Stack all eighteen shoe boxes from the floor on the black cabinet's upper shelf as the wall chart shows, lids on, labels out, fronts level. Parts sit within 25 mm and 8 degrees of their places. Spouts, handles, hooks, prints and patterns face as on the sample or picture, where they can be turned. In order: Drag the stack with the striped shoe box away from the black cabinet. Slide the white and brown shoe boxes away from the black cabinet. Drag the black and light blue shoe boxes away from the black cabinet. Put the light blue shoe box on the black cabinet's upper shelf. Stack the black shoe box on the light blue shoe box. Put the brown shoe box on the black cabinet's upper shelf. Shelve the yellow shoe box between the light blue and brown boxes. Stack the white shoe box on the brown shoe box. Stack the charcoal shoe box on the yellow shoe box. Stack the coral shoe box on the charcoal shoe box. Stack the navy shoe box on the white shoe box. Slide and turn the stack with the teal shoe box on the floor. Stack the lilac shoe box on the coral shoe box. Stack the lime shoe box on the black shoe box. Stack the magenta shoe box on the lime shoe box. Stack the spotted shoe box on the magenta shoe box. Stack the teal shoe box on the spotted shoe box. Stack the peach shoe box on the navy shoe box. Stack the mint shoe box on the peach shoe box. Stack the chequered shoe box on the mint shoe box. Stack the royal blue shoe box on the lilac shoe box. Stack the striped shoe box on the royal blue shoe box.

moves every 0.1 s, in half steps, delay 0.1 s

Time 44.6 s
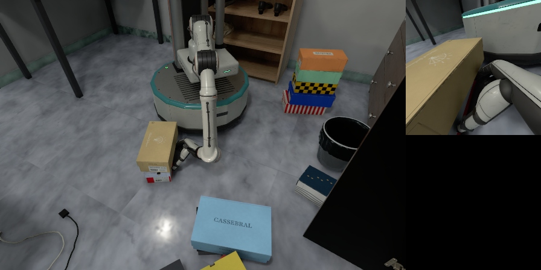C543 R453752467429571499499500600130t521491677i529642678m506642678r482643673l461643648e499622488

B498493500
Ri501499500 B499494500
Rt502500500 B499496500
B499497500
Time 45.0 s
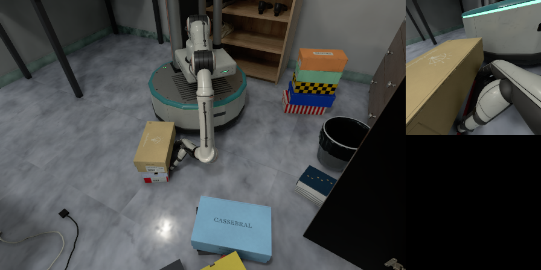C543 R450752467429571499499500600130t521491677i530642678m506642678r482643673l461643648e496622488

hold
hold
B500499500
Rt500501500 B499497500
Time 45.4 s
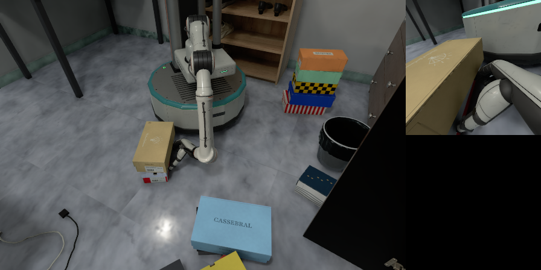C543 R449752467429571499499500600129t522491677i530641678m506642678r482643673l461643648e495622488

Ri500501500 B498495501
Rt499500500 B498493501
B498492500
B498491499
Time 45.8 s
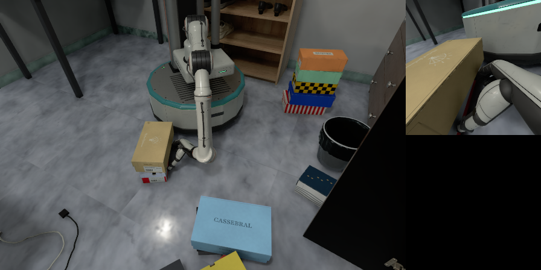C543 R447752467429571499499500600130t521491676i530643678m506642678r482643673l461643648e493622488

B497491500
B497491500
B497490500
B498490500
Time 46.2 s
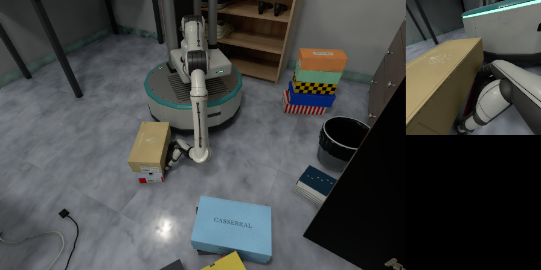C543 R443752467429571499499500600130t521491676i530643678m506642678r482643673l461643648e489622487

Rt501500501i501499501 B498491500
B498492500
B497492500
Rt501502500m500499500 B498493500
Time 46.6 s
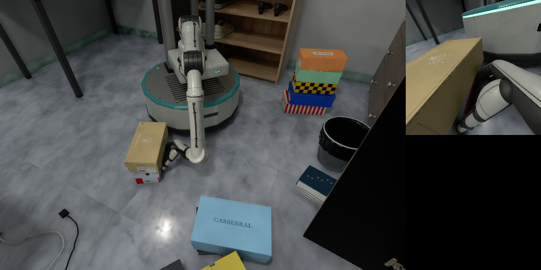C543 R439752466429571499499500600130t521490677i530642679m506642678r482643673l461643648e485622487

Rt501508502i500497501m500497501 B498494500
Rt501514503i499493502m500496501 B499496500
Ri499493501m500497500 B499497500
hold
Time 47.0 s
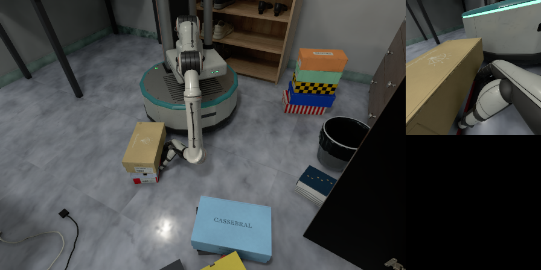C543 R436752466429571499499500600117t521500679i529638680m506639679r482643673l461643648e482622487

Rt500502500 B499495500
Rt500499499i501501499m500501500 B496486500
Rt500495499i501502499m500502500 B493475500
Rt501494499i501503499 B490465501
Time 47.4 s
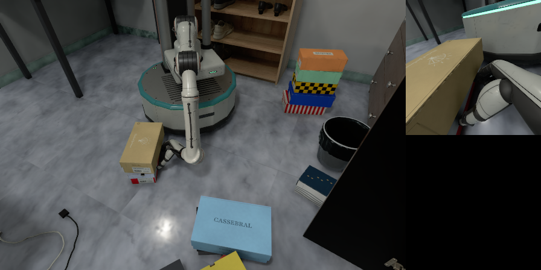C543 R432752466429571499499500600112t521503679i529636679m506639678r482643673l461643648e479622487

Rt501494499i501504500m500502500 B488456501
Rt501495499 B486449500
Rt501496499 B484443500
Rt501497499i500501499m500501500 B482439500
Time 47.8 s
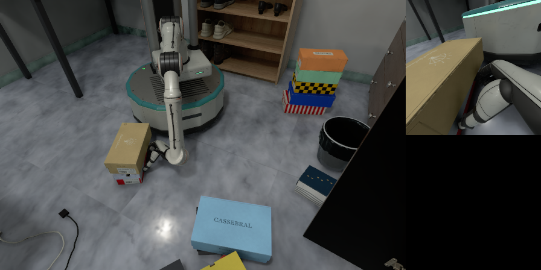C543 R411752464429571499499500600122t520496678i530640679m506641678r482643673l461643648e461622486

B482436500
Rt501498500 B482438500
Rt501498500 B483439501
B484443501
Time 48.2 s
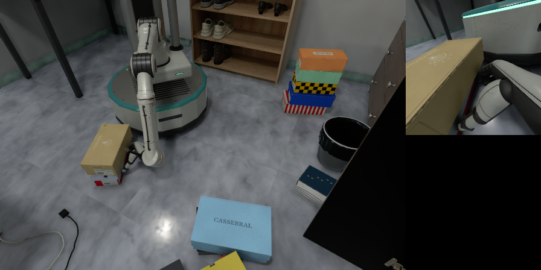C543 R383752463429571499499500600126t521493677i529641678m506641678r482643673l461643648e432622484

B485448500
B487454500
Ri501501500 B489462500
B493473500
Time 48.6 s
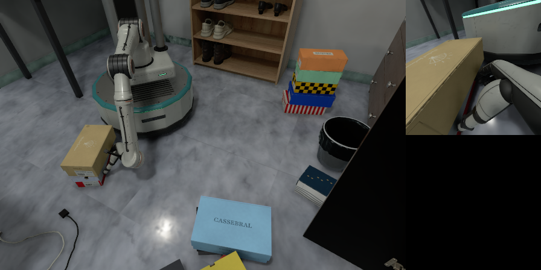C543 R360752461430571499498500600127t521493677i529641678m506641678r482643673l461643648e408622483

B495483500
hold
hold
hold
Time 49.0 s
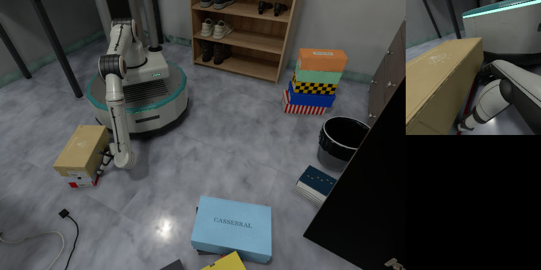C543 R354752461430571499498500600127t521492677i530642678m506641678r482643673l461643648e399622482

R508490501t500498499m500501500 B500499500
R516482500
R524474500
R530468501
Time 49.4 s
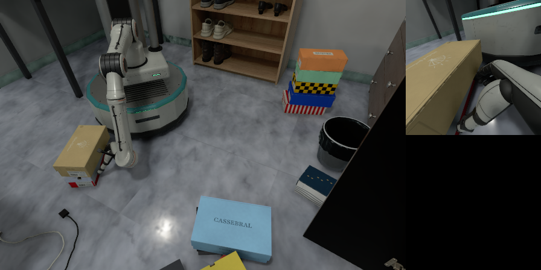C543 R356750461429571499498500600129t521491676i530642678m506642678r482643673l461643648e400620482

R534466503
R532466503
R526472503
R520478502
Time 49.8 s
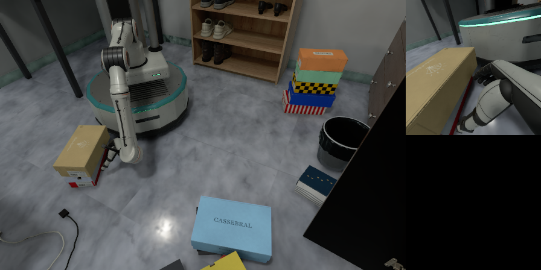C543 R363743461429571498498500600130t521490676i530642678m506642678r482643673l461643648e405614482

hold
R502496500
hold
R500498500
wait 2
R502498500
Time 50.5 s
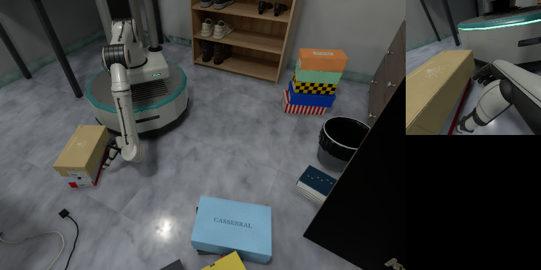C543 R365741462429571499498500600130t521490676i530642678m506642678r482643673l461643648e406611483

hold
hold
hold
B502504497
B508515490
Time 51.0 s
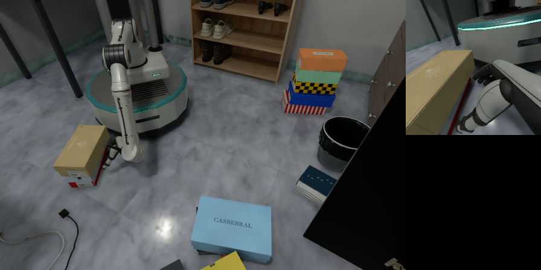C543 R365741462429571499498500600130t521490676i530642678m506642678r482643673l461643648e407611483

B515528481
B519536476
B518534477
B512522485
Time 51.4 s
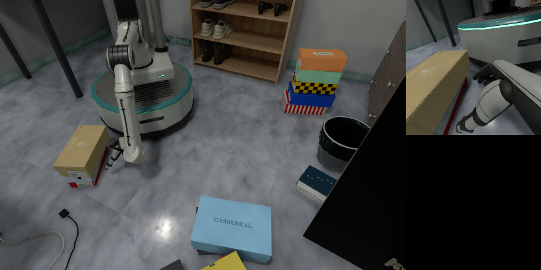C543 R370741461429571502503500600130t521490676i530642678m506642678r482643673l461643648e413611480

B506508494
B506502496
R500500500 B512505491
B522511485
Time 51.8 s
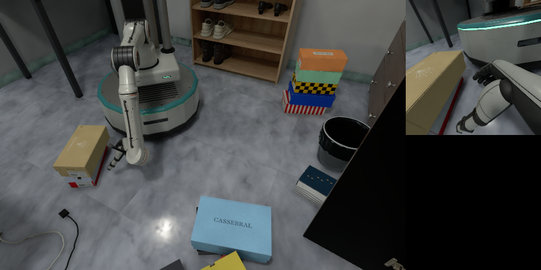C543 R374741460429571504506500600130t521490676i530642678m506642678r482643673l461643648e417611478

B530516480
B538520475
B544523471
B550525467
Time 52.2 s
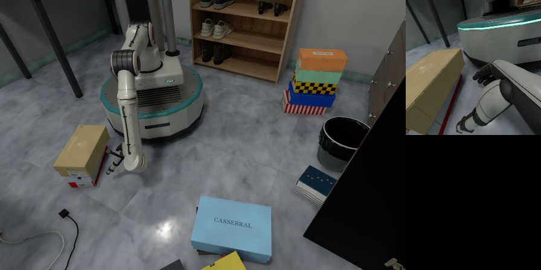C543 R376741452430571508512500599130t521490676i530642678m506642678r482643673l461643648e420611467

B554527464
B558529461
B560530459
B561530459
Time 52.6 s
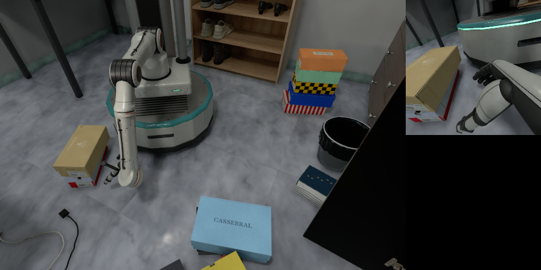C543 R379741436431571516523500597130t521490676i530642678m506642678r482643673l461643648e424611446

B562530458
B560529460
B560529460
B557528462
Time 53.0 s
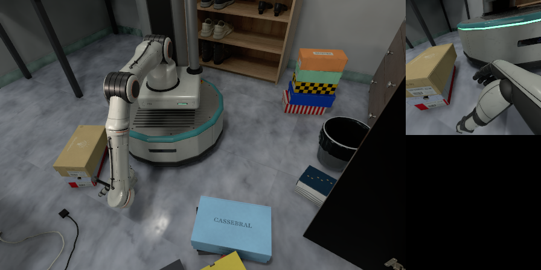C543 R380741418434571525535500594130t521490676i530642678m506642678r482643673l461643648e426611422

B552526465
B545523469
B539520473
B533517478
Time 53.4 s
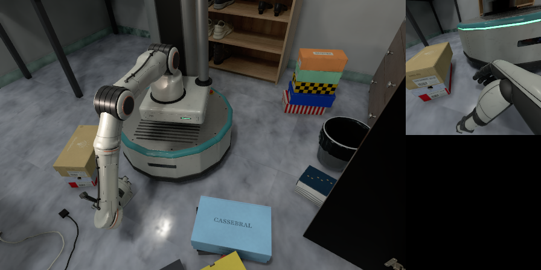C543 R379741402437571532545500589130t521490676i530642678m506642678r482643673l461643648e426611401

B525513483
B517509488
B509505494
hold
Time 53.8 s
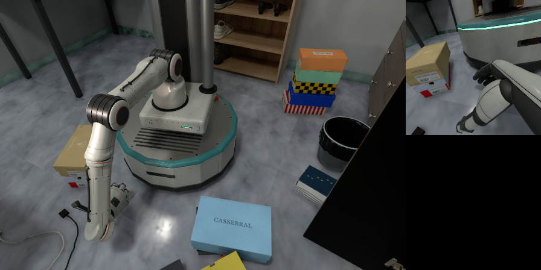C543 R378741394439571535550500587130t521490676i530642678m506642678r482643673l461643648e424611391

hold
hold
hold
R484494505497498502500t500498500i500502500m500502500r500502500l500501499
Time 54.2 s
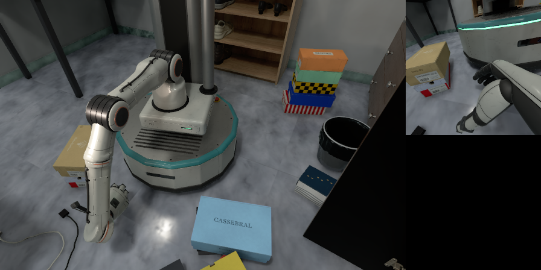C543 R378741393439571535550500587130t521490676i530642678m506642678r482643673l461643648e424611390

R466486510492496506500t500493499i500508499m500508500r500508499l500505497
R449478515485492506500t500488495i500512495m500513496r500513496l500510494
R437474516479490508500t500484492i500515492m500516492r500514494l499517489
R430470517473490510500t500482490i499511492m500512491r500511493l500514490
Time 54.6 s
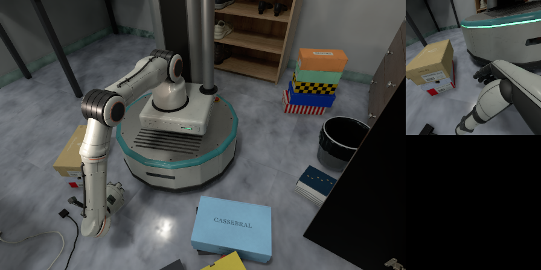C543 R371739395435570529547507588136t521482674i530650676m506650677r482651671l461645647e421605392

R433470517470492510500t504481489i500517488m500511490r500512490l499514489
R441472511469492508500t502485489i500513489m500513489r500515488l498515487
R449474505468492506500t499492491i500514489m500513490r500511491
R460476497465492503500m500510493r500510492
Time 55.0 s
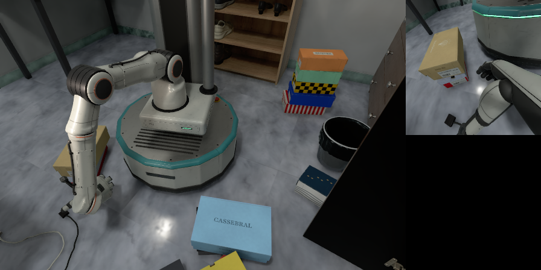C543 R356733397428569508539530587136t524459662i530669662m505667664r482668659l461662635e415589399

R468480491466494500500t498499497l498506494
R475480483467494499500
R482480479466494498500l498505494
R488482474465494496500
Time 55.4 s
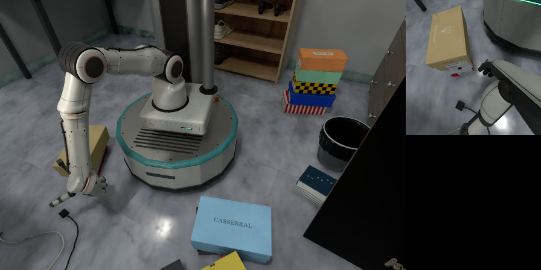C543 R348729394427567487534552578136t521456655i530676656m505677657r482678651l459671627e411577407

R496484471465494493500
R504484465467494492500
R509484461468494491500
R514486458469492488500
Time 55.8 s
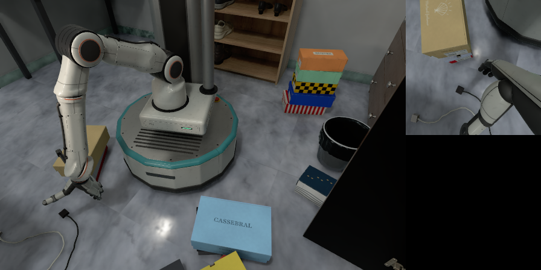C543 R347725386430563467534570563136t521455655i530676656m505677657r482678651l459670628e410568414

R520486456469492488500
R524486458472492486500
R528488460475490486500
R531490457475490486500
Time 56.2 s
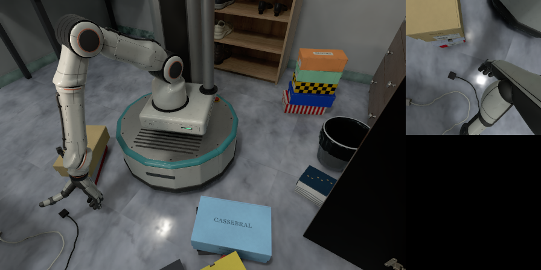C543 R352722375437560450538579548136t521455655i530676656m505677657r482678651l459670628e410563418

R536492454477490485500
R542494452477488482500
R547496453477488479500
R556494451478486477500
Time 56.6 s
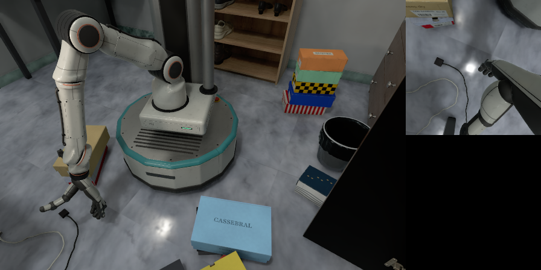C543 R360720364447556436544582535136t521455655i530676656m505677657r482678651l459670628e410562420

R564494448478484474500
R573496447480482473500
R576498449481480471500
R582498452483478470500
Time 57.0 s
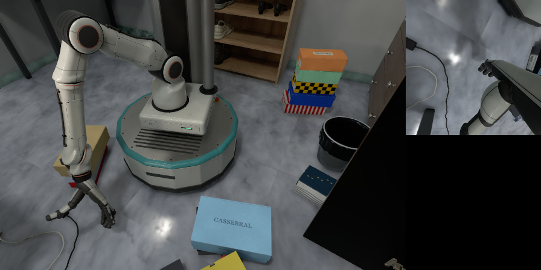C543 R374719353464554424557578528136t521455655i530676656m505677657r482678651l459670628e410562420

R576498459484480472500
R548500474490486483500
R516500491
hold
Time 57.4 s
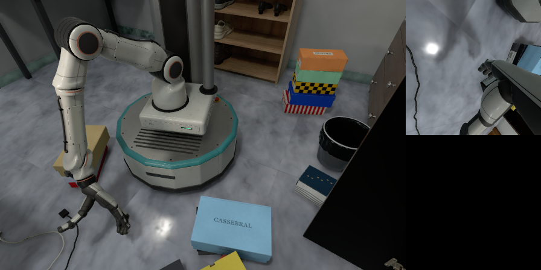C543 R390719344483551416567568528136t521456655i530676656m505677657r482678651l459670628e409566417

hold
hold
hold
R538500487498490487500
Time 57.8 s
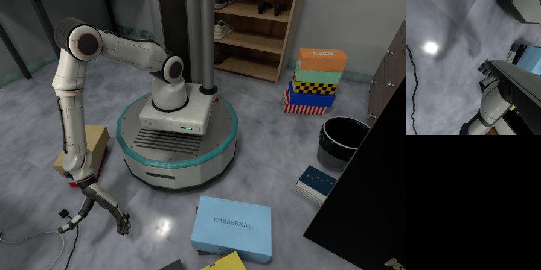C543 R391719344484550415567569528136t521456655i530676656m505677657r482678651l459670628e409566417

R575500474494482475500
R590502474493478470500
R589502476495476469500
R587504486497474470500
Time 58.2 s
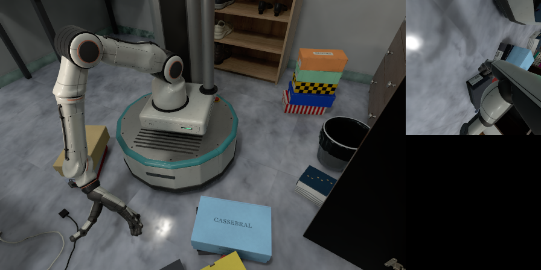C543 R407719339504549413575557535136t521455655i530676656m506677657r482678651l459670628e409570414

R587504490499472471500
R585506494500472473500
R582508500500472473500
R576508506503470473500
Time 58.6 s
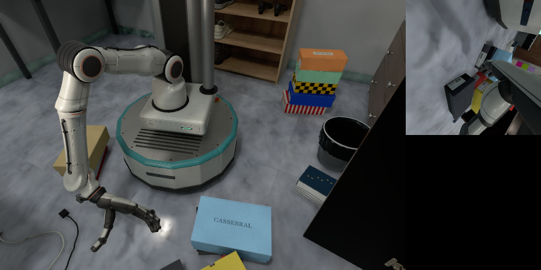C543 R427720337530546416577540550136t521455655i530676656m506677657r482678651l459670628e410578408

R574510510505468476500
R572512514505468479500
R566516519505468479500
R558518522507466480500
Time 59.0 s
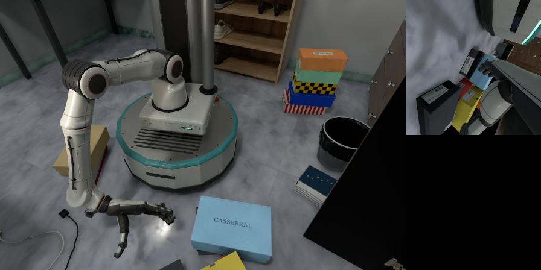C543 R444723340556542428569525568136t521456655i530676656m505677657r482678651l459670628e412589401

R552520524508468484500
R549522526508466487500
R543526531509466488500
R534530530508466491500
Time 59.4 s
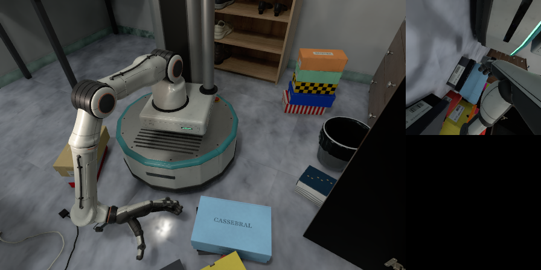C543 R456727347577538449551512585136t521456655i530676656m506677657r482678651l459670628e415602395

R531532532508464491500
R523536531508464494500
R517540530506464498500
R512544526506466501500
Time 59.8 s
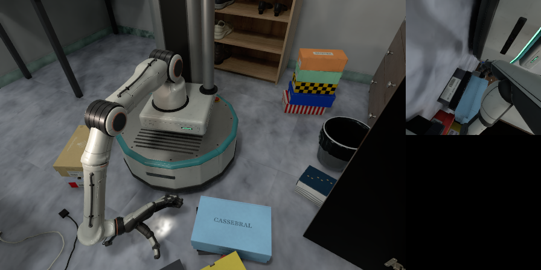C543 R463735355590537475526503597136t521456655i530676656m506677657r482678651l459670628e421617391

R511548522505470504500
R519548516502478503500
R527546510501486502500
R534544505500492503500
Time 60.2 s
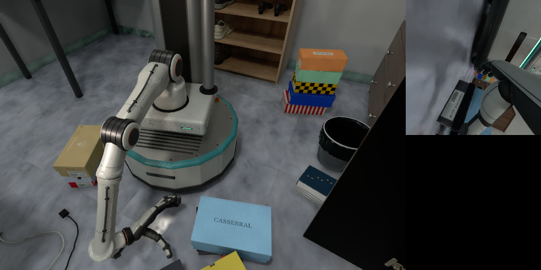C543 R466745361592538496505500600136t521456655i530676656m506677657r482678651l459670628e428633390

R537540503
R531530502
R522518499
R512508499
